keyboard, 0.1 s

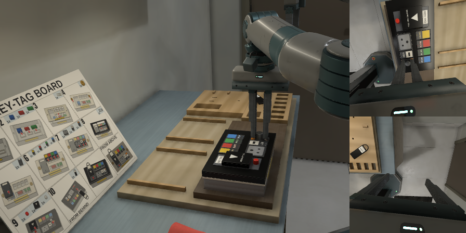R 466 253 1458, 0 100 0, 47 0 88, 128. L 187 369 805, 0 100 1, -94 -1 35, 18. Base. Camera 469, -3 36 93, 100 7 0

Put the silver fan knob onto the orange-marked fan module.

L> z15
